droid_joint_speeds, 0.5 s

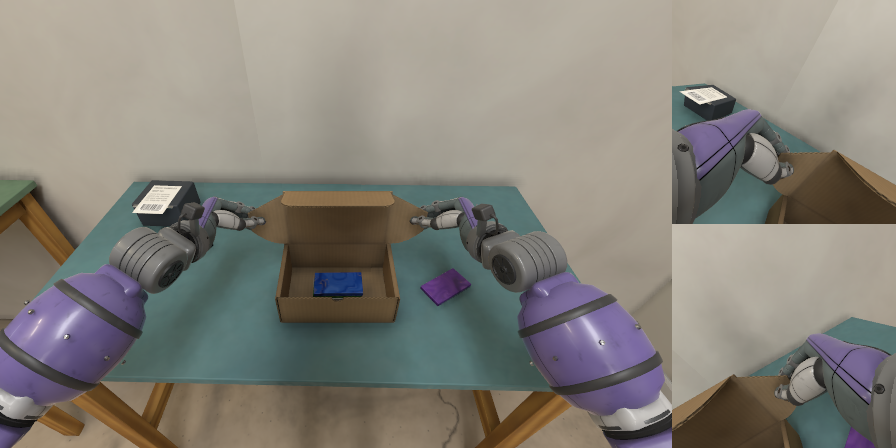R joints 23 29 -15 103 28 -41 77, 557 -160 174, 47 74 -49, 85 -53 1, 0, tips 15 40 124, 21 53 125, 4 55 126, -12 58 122. L joints 28 38 -27 103 24 -37 92, 557 152 174, 46 -74 -49, -85 -53 0, 0, tips 15 -38 124, 21 -51 126, 4 -54 125, -13 -56 122. Torso joints 538. Base. Head 0 42. Camera 89 0 580, 74 0 -67, 0 -100 0

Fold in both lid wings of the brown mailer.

[-0.36, -0.73, 0.01, 0.38, -1.55, -0.38, 0.72, 1.00, 0.000, 0.000, 0.000, 0.000, 0.000, 0.000, 0.000, -0.002, 0.000, 0.000, 0.000, 0.000, -0.42, -0.79, 0.16, 0.37, -1.43, -0.62, 0.52, 1.00, 0.000, 0.000, 0.000, 0.000, 0.000, 0.000, 0.000, 0.000, 0.000, 0.000, 0.000, 0.000, -0.001, 0.000, 0.000, 0.000, 0.00, 0.00]
